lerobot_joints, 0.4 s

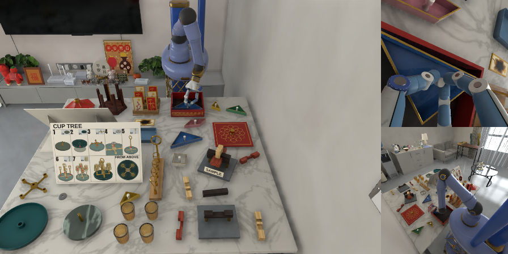R joints -9 48 21 142 59 -55 60, 412 51 73, 51 -32 -80, -16 -95 28, 7, tips 0 -16 146, 6 3 146, -10 5 146. Torso joints 585. Base. Camera 1782 50 1027, -77 1 -64, 1 100 0
{"j1.pos": -9.0, "j2.pos": 47.7, "j3.pos": 21.3, "j4.pos": 142.3, "j5.pos": 58.7, "j6.pos": -54.7, "j7.pos": 59.9, "grip.pos": 5, "thumb_x.pos": 0.0, "thumb_y.pos": -16.2, "thumb_z.pos": 145.6, "index_x.pos": 5.9, "index_y.pos": 3.0, "index_z.pos": 145.8, "middle_x.pos": -10.1, "middle_y.pos": 5.3, "middle_z.pos": 145.5, "t1.pos": 585.0, "forward.pos": 0.0, "left.pos": 0.0, "turn_left.pos": 0.0}

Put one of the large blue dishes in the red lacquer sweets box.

{"j1.pos": -8.0, "j2.pos": 51.2, "j3.pos": 19.2, "j4.pos": 141.5, "j5.pos": 51.0, "j6.pos": -56.0, "j7.pos": 60.8, "grip.pos": 0, "thumb_x.pos": 0.0, "thumb_y.pos": -0.9, "thumb_z.pos": 137.4, "index_x.pos": -5.0, "index_y.pos": -3.3, "index_z.pos": 138.9, "middle_x.pos": 4.1, "middle_y.pos": -9.5, "middle_z.pos": 133.6, "t1.pos": 585.1, "forward.pos": -0.2, "left.pos": 0.0, "turn_left.pos": 0.0}
